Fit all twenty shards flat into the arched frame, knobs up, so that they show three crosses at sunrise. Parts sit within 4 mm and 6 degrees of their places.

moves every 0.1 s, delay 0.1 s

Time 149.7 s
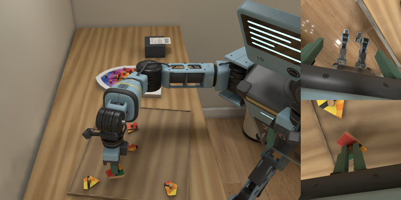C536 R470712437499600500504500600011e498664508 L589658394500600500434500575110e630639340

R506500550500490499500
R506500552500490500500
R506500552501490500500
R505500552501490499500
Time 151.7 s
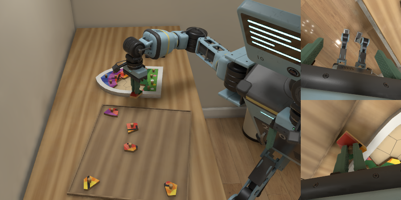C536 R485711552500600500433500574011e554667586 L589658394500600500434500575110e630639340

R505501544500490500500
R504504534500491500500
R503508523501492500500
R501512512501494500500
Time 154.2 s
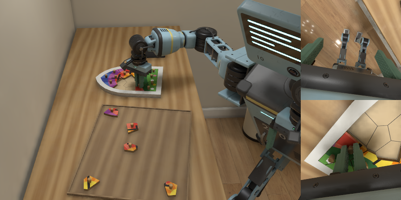C536 R487721571500600500420500560026e562669588 L589658394500600500434500575110e630639340

hold
R500499500
R500491500500502500500
R499484499500505500500
R496485493500510500500
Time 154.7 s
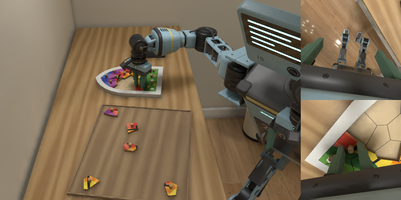C536 R487718571500600500421500562027e561668588 L589658394500600500434500575110e630639340

R491489486500514500500
R485494476500516500500e480501494
R480498468500516500500e473500491
R476500462500516500500e466500487
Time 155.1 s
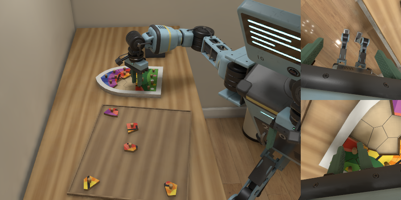C536 R482714563500600500436500577027e553668585 L589658394500600500434500575110e630639340

R474500459500516500500
R473500458500517500500
R474500459500517500500
R474500460500516500500
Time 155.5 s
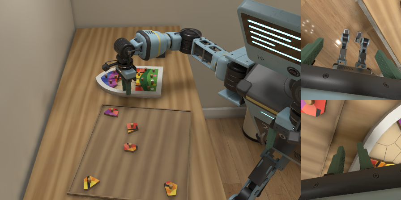C536 R471714546500600500457500590027e537666577 L589658394500600500434500575110e630639340

R476500462500516501500
R480503467500516501500
R484506474500514500500
R489508484500510500500
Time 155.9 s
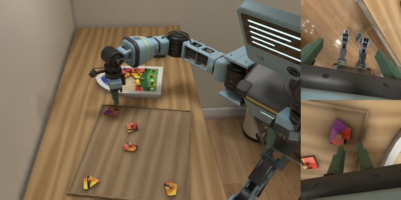C536 R461715531500600501480499598027e525666568 L589658394500600500434500575110e630639340

R494507491499507501500
R498504496
R500501499500501500500
R500500500
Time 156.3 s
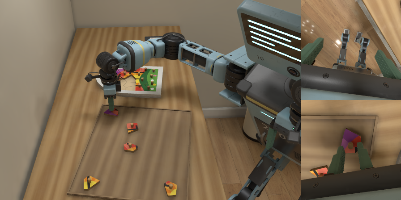C536 R458718527500600500489500599027e524666567 L589658394500600500434500575110e630639340

hold
R500501500
R500504500
R500508500
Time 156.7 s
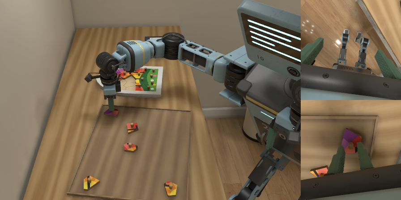C536 R458718527500600500489500599027e524666567 L589658394500600500434500575110e630639340

R500510500
R500509500
R500506500
R500503500
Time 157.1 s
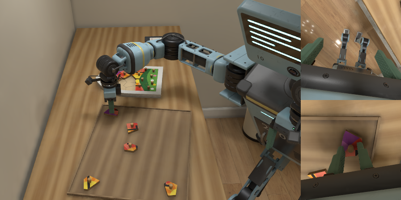C536 R458721527500600500489500599027e524666567 L589658394500600500434500575110e630639340

hold
R500501500
R500500500500500500480
hold
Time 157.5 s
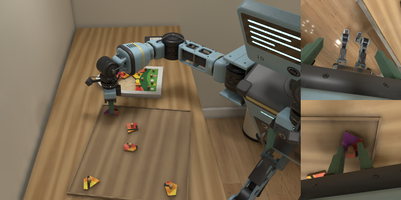C536 R458722527500600500489500599027e524666567 L589658394500600500434500575110e630639340

R500500500
hold
hold
R500500500500500500496
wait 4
R500490500
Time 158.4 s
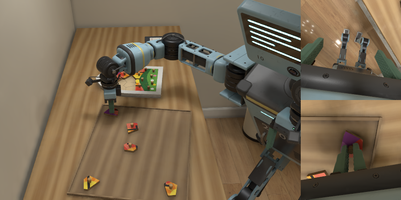C536 R458722527500600500489500599011e524666567 L589658394500600500434500575110e630639340

R500480501
R501477505
R502479511
R503485523
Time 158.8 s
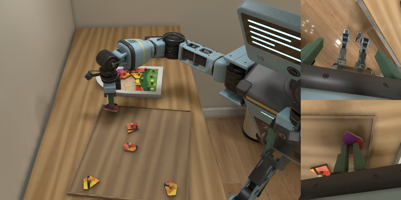C536 R459714528500600500489500599011e524666567 L589658394500600500434500575110e630639340

R504491534
R505496542e517504515
R506499546e519505515 Le499502500
R506500548e519504515
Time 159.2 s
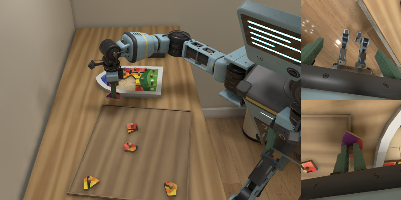C536 R461711546500600500489500599011e532666574 L589658394500600500434500575110e630640340

R506500548
R506501545
R505501540
R504503531
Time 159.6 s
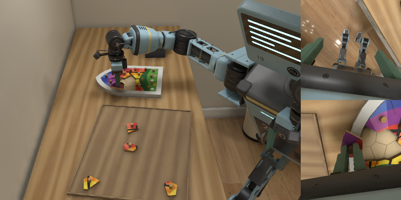C536 R464711566500600500489500599011e539667578 L589658394500600500434500575110e630640340

R503508522
R501513513
R500514506
R500509501
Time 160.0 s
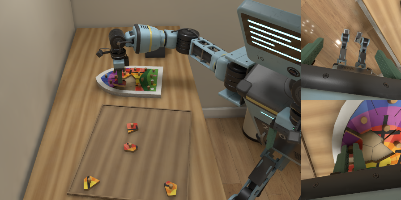C536 R465716572500600500489500599011e540667579 L589658394500600500434500575110e630640340

hold
R500500500
hold
R500501500
R500502500500499500500
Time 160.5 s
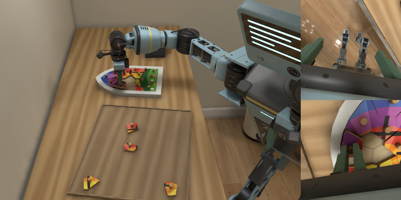C536 R465717572500600500489500599011e541667580 L589658394500600500434500575110e630640340

R500503500
R500504501
R500505500
R500506500
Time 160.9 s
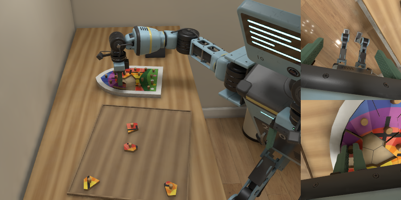C536 R465718573500600500488500599011e541667580 L589658394500600500434500575110e630640340

R500506500e499503500
R499504500e500504500
R498503499
R498502499
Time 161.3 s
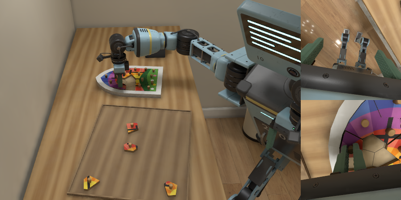C536 R464721572500600500488500599011e540668579 L589658394500600500434500575110e630640340

R499502500
hold
R500501500
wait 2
R500501500500500500516
hold
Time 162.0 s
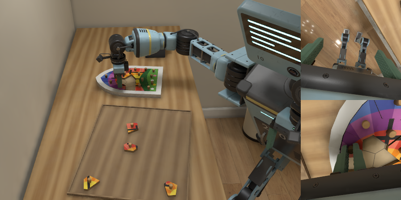C536 R464721572500600500488500599011e540668579 L589658394500600500434500575110e630640340

hold
hold
R500495500500502500500
R500487500500504500500
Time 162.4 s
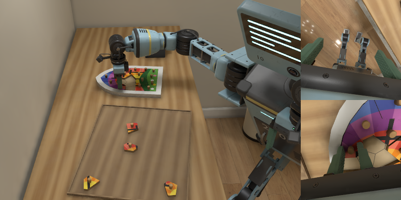C536 R464720572500600500489500599027e540667579 L589658394500600500434500575110e630640340

R501484495500508500500
R503487487500513500500
R506492476500517500500
R509496464500518500500
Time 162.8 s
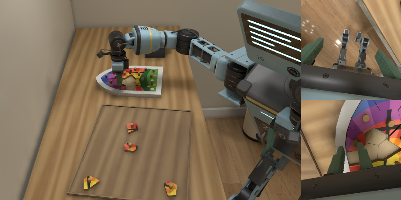C536 R465715569500600500504500600027e540667579 L589658394500600500434500575110e630640340

R512498454500518500500e499503500
R513500449500518500500e497503498
R513500446499519500500e491501495
R514500445499519499500e489499493
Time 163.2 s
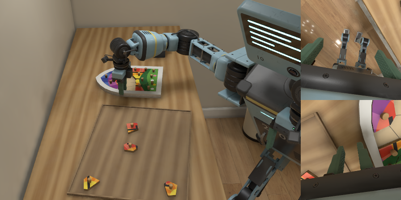C536 R471714545499600501534500594027e539667579 L589658394500600500434500575110e630640340

R514500446499519499500e486499491
R514500445499519500500
R514500446500518500500
R514500448500518499500
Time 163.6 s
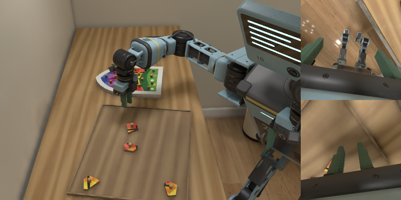C536 R476714524499600500556500583027e534667575 L589658394500600500434500575110e630640340

R512502454499518499500
R509505463499518500500
R507506473500515500500
R504506483500510500500
